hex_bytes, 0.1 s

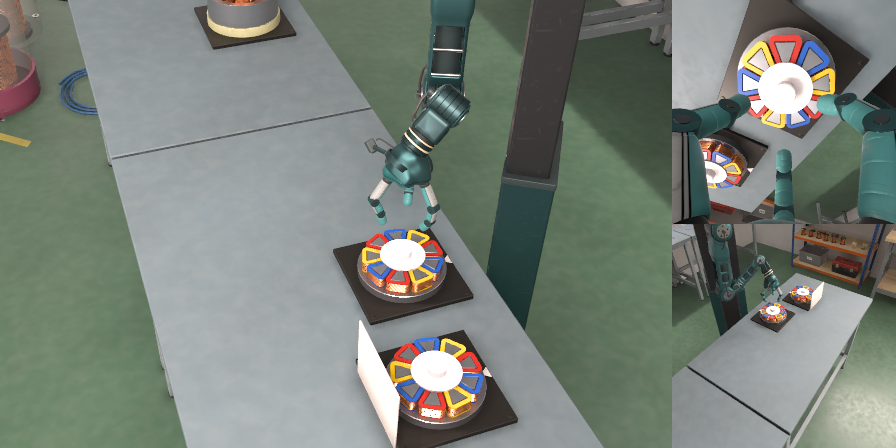R 140 1130 1325, -1 100 -4, 95 2 32, 75, tips 0 -46 152, 39 23 152, -40 23 152. Base. Camera 1296, 0 66 75, 100 0 0

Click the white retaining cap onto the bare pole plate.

done
